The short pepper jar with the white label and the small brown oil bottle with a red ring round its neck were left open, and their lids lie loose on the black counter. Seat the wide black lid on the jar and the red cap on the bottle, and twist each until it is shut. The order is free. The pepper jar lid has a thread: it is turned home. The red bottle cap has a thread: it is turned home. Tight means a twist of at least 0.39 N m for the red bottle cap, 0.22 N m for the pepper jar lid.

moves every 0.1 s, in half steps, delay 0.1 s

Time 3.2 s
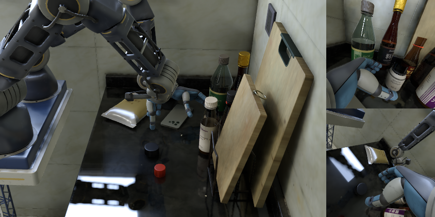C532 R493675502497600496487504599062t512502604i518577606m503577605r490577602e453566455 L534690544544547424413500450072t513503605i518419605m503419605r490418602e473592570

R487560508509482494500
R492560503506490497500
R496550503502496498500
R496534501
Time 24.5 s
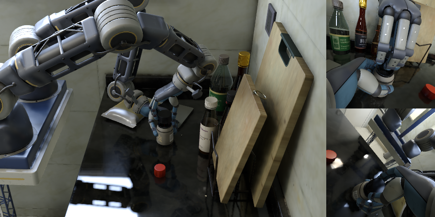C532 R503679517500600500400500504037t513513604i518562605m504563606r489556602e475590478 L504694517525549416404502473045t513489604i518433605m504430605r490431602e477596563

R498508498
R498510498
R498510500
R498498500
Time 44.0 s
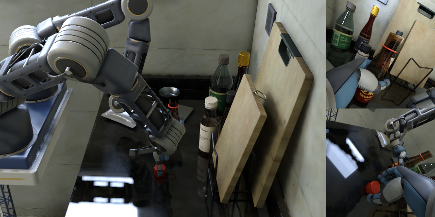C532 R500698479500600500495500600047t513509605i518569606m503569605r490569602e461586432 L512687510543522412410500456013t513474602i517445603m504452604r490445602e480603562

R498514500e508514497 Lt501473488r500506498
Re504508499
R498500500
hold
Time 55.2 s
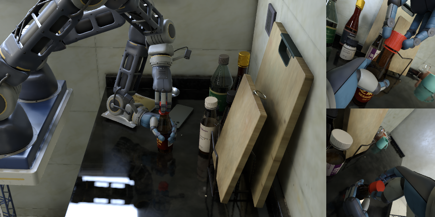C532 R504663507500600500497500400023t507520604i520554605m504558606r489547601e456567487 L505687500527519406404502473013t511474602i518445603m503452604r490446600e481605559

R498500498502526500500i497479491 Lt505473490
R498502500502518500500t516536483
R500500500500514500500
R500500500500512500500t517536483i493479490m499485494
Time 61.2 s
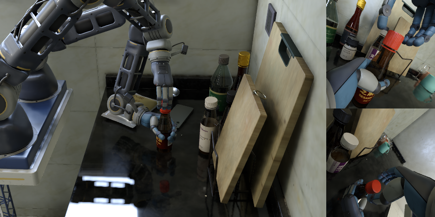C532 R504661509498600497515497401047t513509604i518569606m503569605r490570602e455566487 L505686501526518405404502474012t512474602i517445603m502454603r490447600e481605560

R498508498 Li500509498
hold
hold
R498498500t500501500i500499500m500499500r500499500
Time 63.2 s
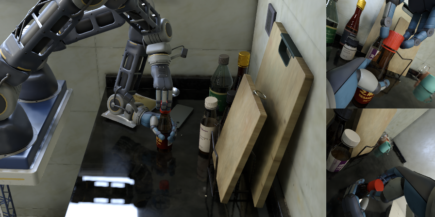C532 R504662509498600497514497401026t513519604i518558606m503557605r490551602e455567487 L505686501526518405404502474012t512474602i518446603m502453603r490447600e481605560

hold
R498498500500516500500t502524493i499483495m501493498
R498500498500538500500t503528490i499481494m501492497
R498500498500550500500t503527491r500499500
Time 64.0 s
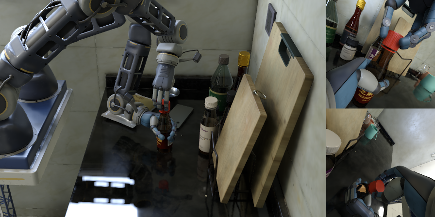C532 R504663509497600498474497404024t506520604i519556606m503558605r490550602e460572489 L505686501526518405403502474012t511474602i518446603m503453603r490447600e481605560

Rt515536484i498478491
hold
R498500500500506500500t516535484m501486495 Li499508498m500506498
R498500500500516500500
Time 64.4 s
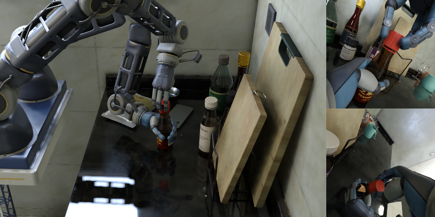C532 R504663509497600498471497404023t506521604i521555606m503558605r490550602e461572489 L505687501526518405403502474012t511474602i518446603m504453603r490446600e481605560

R498500498500516500500
Rt517535484i496477491
hold
Lt505474490i499508499
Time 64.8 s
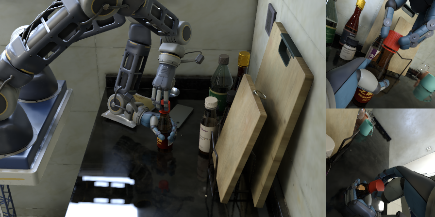C532 R504663509497600498465497406022t507521604i524554606m504558606r490550602e461573489 L505687501525518405403502475012t511474602i517446602m504453604r490446600e481605560

R498500500t517535483i493477489m500486494
R498502500502508500500t517535483i492475488
R498504500502518500500
R498506498500518500500t518535483i498474490
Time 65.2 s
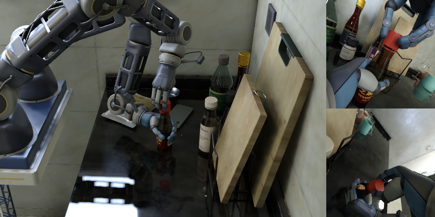C532 R504663509497600499460497408023t508521604i517557606m503556605r490550602e462574489 L505687501525518405403502475012t512474602i517445603m504453604r490447600e481605560

Ri500475491m501488496
hold
hold
Ri490470485m500494497
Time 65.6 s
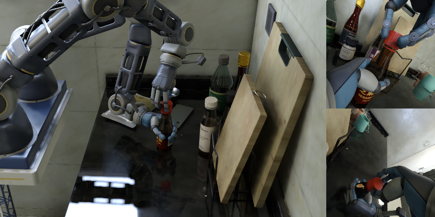C532 R503663509497600498457497410018t514523604i530557606m503549603r490550602e462574489 L506687501525518405403501475012t514474602i516444603m504453604r490447600e481605560

R500506498500516500500i487468484m500498499
R500506498500538500500
R500506498500538500500t514533484i494470487
R499506496500520500500 Li500511497
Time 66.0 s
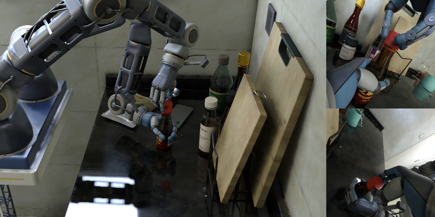C532 R503663509496600499441497419019t512523603i518559606m503551603r490550602e464576489 L505687501525518405403501475012t513474602i517444603m504453604r490448600e481605560

hold
hold
hold
Li500509499m500507497
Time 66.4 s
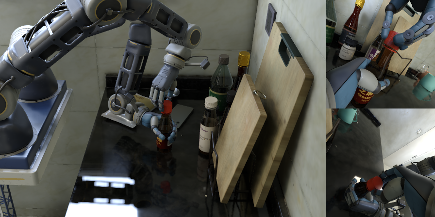C532 R503663509496600499440497420019t511523603i518559606m503551603r490550602e464576488 L505687501524518405403501475012t513474602i517445602m504453604r490448600e481605560

hold
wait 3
R500504498500504500500t509517495i499484496m500498500 Lt501487496i500506499m500503499r500502499
Rt500501500i500499500m500499500 Lt500501500i500501500m500501500r500501500
Rt500498500i500502500m500502500r500502500 Lt500502500i500498500m500498500r500498500
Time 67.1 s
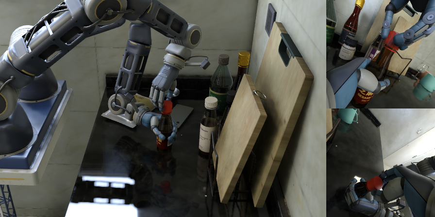C532 R503663509496600500439497421020t511523603i518559606m503551604r490550602e464576488 L505687501525518405403501475013t513475603i517444603m504453604r490448600e481605560

Rt502496500i500504500m500504500r500505500 Lt500503500i500496500m500496500r500496500
R501502496501502496500t503490500i499509499m500512500r500511500 Lt500509500i500488501m500482500r500489501
R499500494501500492500t504482501i499515499m500521501r500517500 L496498501t500525501i500473501m500466500r500479503
R499496494t502486501i500510499m501520501 Li501474500m500473501r500480501
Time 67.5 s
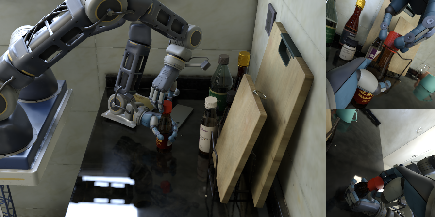C532 R504664508498600500438499421033t511516603i518566606m503559604r490557602e464575488 L505686501526518405403502474030t512482603i517435604m504443604r489440601e481605560

R499496494500492498500t501493501i500504500m501510501r500512500 Lt500515501i501488500r500485501
R499496496500456500500m501502500 Lt500504500i501503500m500497500
R498498498500416500500t500501500i500498500m500498500
R496498501502398500500t500501500 Lr500499500
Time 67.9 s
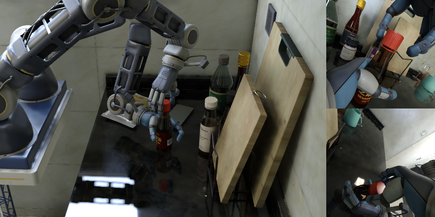C532 R504663508500600500458500409054t513506605i517573606m504573605r490571602e460572488 L505686501526518405404502474068t512501604i518419605m504421605r489422602e481605560

R498496500500396500500 Lr500499500
R498496500500396498500
R498498500500402500500
R496498501500440500500
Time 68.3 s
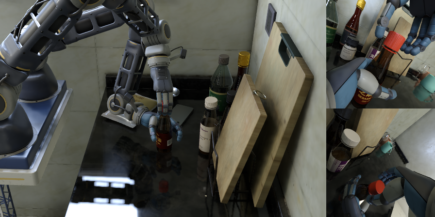C532 R504663508500600500536500407052t513507605i517571606m503572605r490572602e451562484 L505686501526518405404502474066t512500604i518421605m504421605r489421602e481605560

hold
R498500498500498500500
R500500498
hold
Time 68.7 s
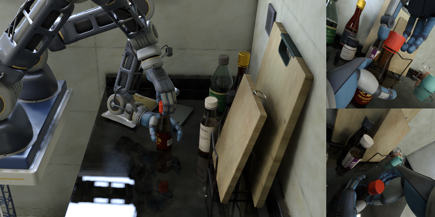C532 R504664508500600500552500415052t513507605i517571606m503572605r490572602e450561483 L505686501526518405404502474066t512500604i518421605m504421605r489421602e481605560

hold
hold
hold
hold
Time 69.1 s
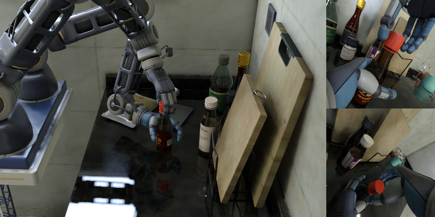C532 R504664508500600500552500414052t513507605i517571606m503572605r490572602e450561483 L505686501526518405404502474066t512500604i518421605m504421605r489421602e481605560

hold
hold
Rt500501500m500499500r500499500
R496496501t500505500i500496500m500495500r500495500
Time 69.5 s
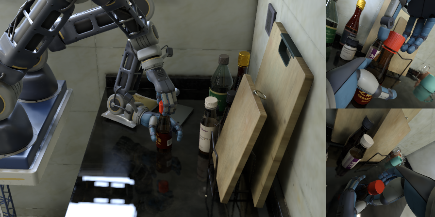C532 R504664508500600500552500414052t513507605i517571606m503572605r490572602e450561483 L505686501526518405404502474066t512500604i518421605m504421605r489421602e481605560

R496494503 L498496500500502500500
R496494503i500496500m500495500r500495500
R496494503t500504500i500495500m500495500r500495500
Rt500504500i500495500m500495500r500495500
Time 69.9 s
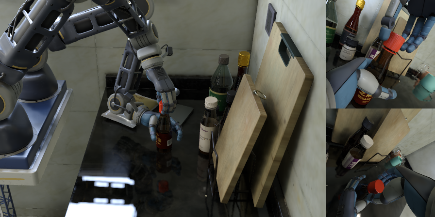C532 R503663508500600500552500414043t513511605i517567606m503567605r490567602e450561483 L505686501525518405403502475066t512500604i518421605m504421605r489421602e481604560

Rt500504500i500495500m500495500r500495500
Rt500504500i500494500m500495500r500495500 L497498505
Rt500504500i500494500m500496500r500495500 L492498510
Rt500504500i500494500m500496500r500495500 L487496519
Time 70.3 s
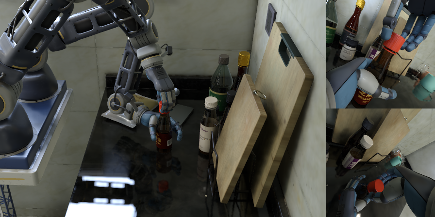C532 R503663508500600500552500414032t513516605i517561606m503560605r490561602e449561483 L505686502525518405403502475066t512500604i518421605m504421605r489421602e481604560

Rt500505500i500494500m500496500r500495500 L482492526
Rt499500500i500499500m500495501r500495500 L481492528
Rt500504499i500496499m500499500r500495500 L482492526
Rt501512498i500493498m500499499 L487494521
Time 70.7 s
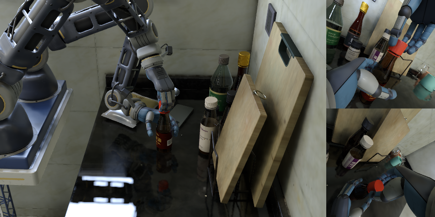C532 R503662508500600500552500414029t513516605i517558606m503557606r490555602e449561483 L501685507525518405403501475066t512500604i518421605m504421605r489421602e479603564

R498498500t502520495i500490497m500498498 L492496514
R498492500t502521495i500489497m500496498 L495496507
R498480500i499487497m500494498r500499500
R498454500500496498500i499487496m500493498
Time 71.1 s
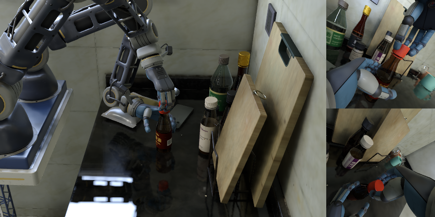C532 R503662508499600500552500414026t513519604i518557606m503558605r490552602e449560483 L500684510525518405403502475066t512500604i518421605m504421605r489421602e479602565

R498430500500492498500i499486496
R498410498502488500500
R500404500500484500500
R510412508500480500500
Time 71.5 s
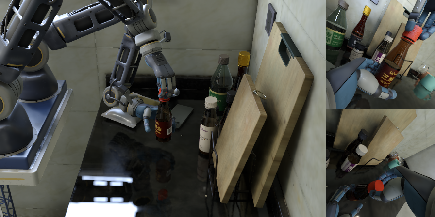C532 R503646508500600500557500418026t513519605i518557606m503558605r490551602e437553480 L500684510525518405403502475066t512500604i518421605m504421605r489421602e479602565

R521430516500478500500
R543456533500472500500
R562480548500468500500
R571492556500464500500
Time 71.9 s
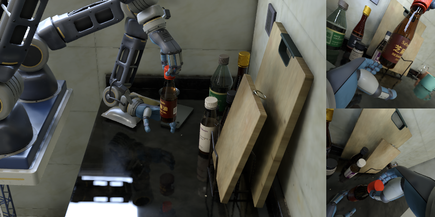C532 R511634514500600500572500431026t513519605i518557606m503558605r490551602e438553479 L500684510525518405403502475066t512500604i518421605m504421605r489421602e479602565

R575496557500464500500
R578496551502466500500
R582496540502468498500
R586496517500472498500
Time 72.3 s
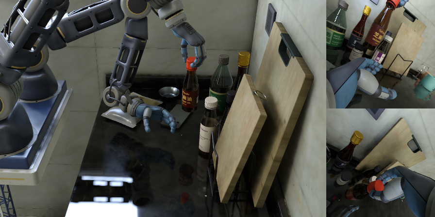C532 R528633526499600500588501452026t513519605i518557606m503558605r490551602e451562481 L500684510525518405403502475066t512500604i518421605m504421605r489421602e479602565

R591498496500478500500
R592500483502482498500
R586506480502484498500
R562526483500488500500
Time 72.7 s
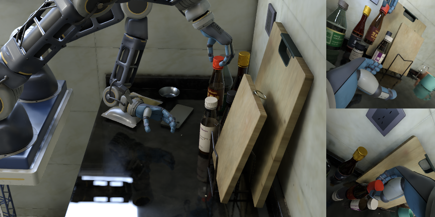C532 R549634525500600500595500467026t513519605i518557606m503558605r490551602e463573480 L500684510525518405403502475066t512500604i518421605m504421605r489421602e479602565

R537548489500494500500
R515564495500498498500
R504572499
R498572498
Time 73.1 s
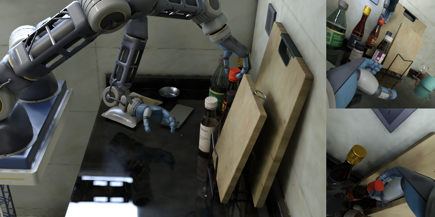C532 R556646523500600500596500472026t513519605i518557606m503558605r490551602e468580480 L500684510525518405403502475066t512500604i518421605m504421605r489421602e479602565

R496568499
R496552499
R498536500
R498518500
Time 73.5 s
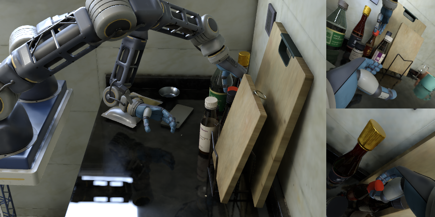C532 R556660523500600500596500472026t513519605i518557606m503558605r490551602e471584481 L500684510525518405403502475066t512500604i518421605m504421605r489421602e479602565

R498508500
hold
R498498498
hold
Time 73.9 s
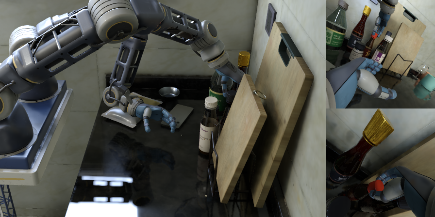C532 R556662523500600500596500472026t513519605i518557606m503558605r490551602e471585481 L500684510525518405403502475066t512500604i518421605m504421605r489421602e479602565

hold
Rt501514496i499490497m501495498
Rt500505499i500497499m500498499
Rt500499500i500501500m500501500r500501500
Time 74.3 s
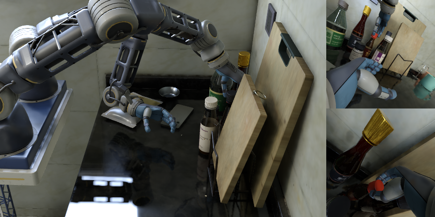C532 R556662523500600500596500472026t513519605i517557606m503557605r490551602e471585481 L500684510525518405403502475066t512500604i518421605m504421605r489421602e479602565

Rt500497500i500504500m500504500r500504500
Rt500495500i500505500m500505500r500506500
R498496500t500489500i500513500m500512500r500513500
R498488500t500492500i500510500m500509500
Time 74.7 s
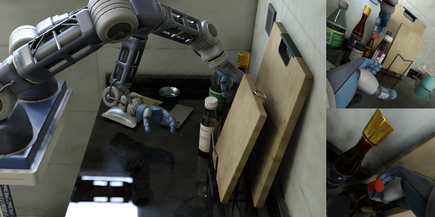C532 R556662523500600500596500472034t513515605i518562606m503562605r490556602e471585481 L500684510525518405403502475066t512500604i518421605m504421605r489421602e479602565

R496476501t500496500i500506500r500511500
R496454499m500501500r500507500
R491436496
R481428493
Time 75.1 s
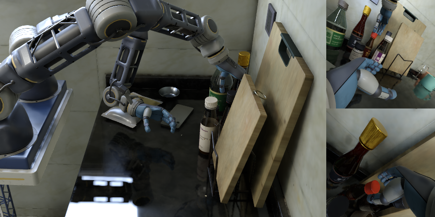C532 R556655523500600500596500472048t513509605i518570606m503569605r490568602e469581480 L500684510525518405403502475066t512500604i518421605m504421605r489421602e479602565

R465430488
R440442480
R418458474
R407470470
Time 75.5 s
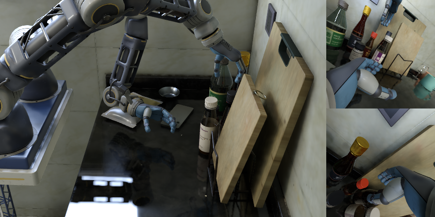C532 R546642519500600500596500472048t513509605i518570606m503569605r490569602e458568475 L500684510525518405403502475066t512500604i518421605m504421605r489421602e479602565

R409476472
R431484478
R455490486
R476496492
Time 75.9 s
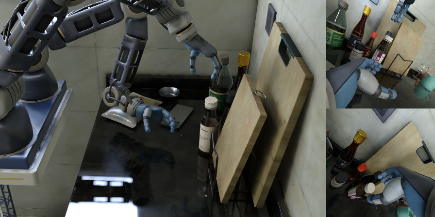C532 R530638514501600500596499472048t513509605i518570606m503569605r490569602e445557471 L500684510525518405403502475066t512500604i518421605m504421605r489421602e479602565

hold
hold
hold
hold
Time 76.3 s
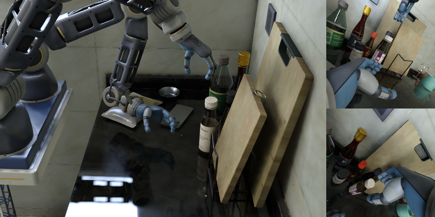C532 R528638513500600500596500471048t513509605i518570606m503569605r490569602e445557471 L500684510525518405403502475066t512500604i518421605m504421605r489421602e479602565

hold
hold
hold
hold
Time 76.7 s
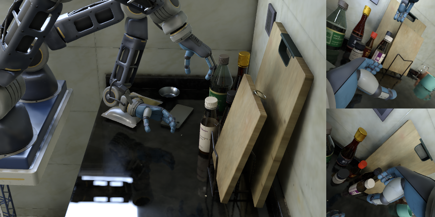C532 R528638513500600500596500472048t513509605i518570606m503569605r490569602e445557471 L500684510525518405403502475066t512500604i518421605m504421605r489421602e479602565

hold
hold
hold
hold
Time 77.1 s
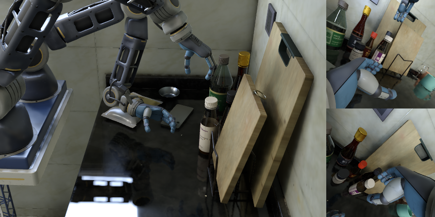C532 R528638513500600500596500472048t513509605i518570606m503569605r490569602e445557471 L500684510525518405403502475066t512500604i518421605m504421605r489421602e479602565

done
